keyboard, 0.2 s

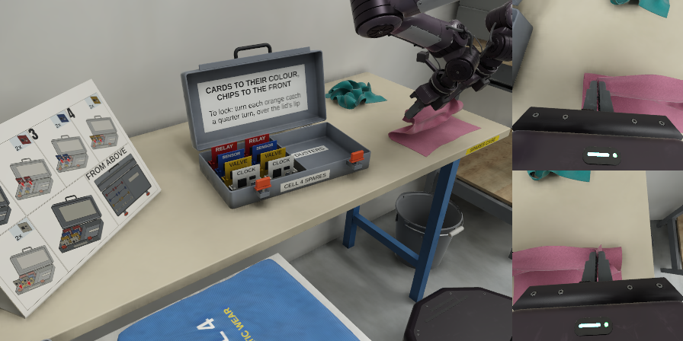R 586 548 1299, -32 84 43, 80 0 59, 3. L 433 553 1183, -33 84 44, 80 0 60, 2. Base. Camera 638, 0 53 85, 100 0 0

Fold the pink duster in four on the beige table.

R> d8 f11 s11 i2 j1 x2 L> d6 f10 s11 i1 j1 x2
